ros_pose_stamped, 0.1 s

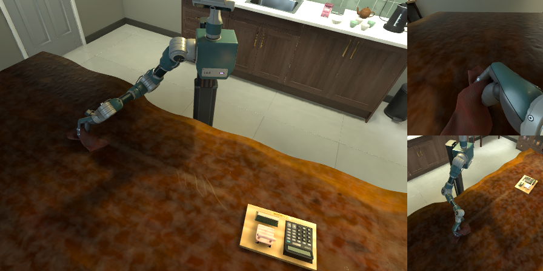R 260 -702 787, 51 -33 -79, -55 -83 -1, 0, tips -15 48 114, 21 39 121, 9 55 128, -10 44 56, -22 42 51. Base. Camera 1269 -147 1840, -70 8 -71, 5 100 7
pose: {position: {x: 0.2600, y: -0.7023, z: 0.7870}, orientation: {x: 0.905, y: -0.276, z: 0.310, w: 0.089}}
gripper: {position: 0.0000}
thumb: {thumb_x: -0.0147, thumb_y: 0.0481, thumb_z: 0.1138}
index: {index_x: 0.0210, index_y: 0.0394, index_z: 0.1214}
middle: {middle_x: 0.0087, middle_y: 0.0553, middle_z: 0.1277}
ring: {ring_x: -0.0103, ring_y: 0.0440, ring_z: 0.0563}
little: {little_x: -0.0219, little_y: 0.0419, little_z: 0.0506}
base: {forward: 0.0000, left: 0.0000, turn_left: 0.000}

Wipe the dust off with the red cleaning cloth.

pose: {position: {x: 0.2298, y: -0.7564, z: 0.7871}, orientation: {x: 0.891, y: -0.319, z: 0.304, w: 0.110}}
thumb: {thumb_x: 0.0194, thumb_y: 0.0823, thumb_z: 0.0978}
index: {index_x: 0.0156, index_y: 0.0262, index_z: 0.1130}
middle: {middle_x: 0.0041, middle_y: 0.0286, middle_z: 0.1100}
ring: {ring_x: -0.0105, ring_y: 0.0421, ring_z: 0.0564}
little: {little_x: -0.0213, little_y: 0.0410, little_z: 0.0514}
